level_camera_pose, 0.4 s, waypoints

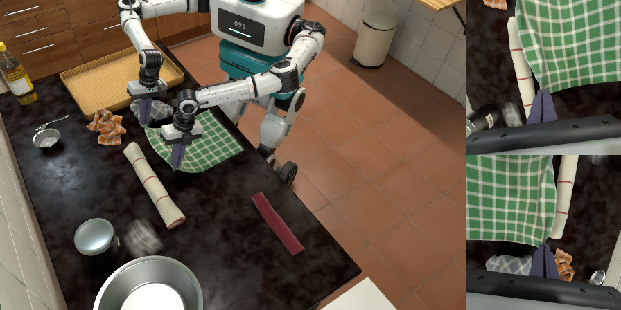R -330 1025 1029, -24 96 -14, -82 -28 -51, 2. L -193 1040 836, -23 96 -14, 82 27 50, 2. Base. Camera 1897, 0 77 64, 100 0 0
R418756507476596486418472449002 L452760459477596486582527550002 B500500500

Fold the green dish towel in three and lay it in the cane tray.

R419756509475595484419470450000 L453760460475595484581530550000
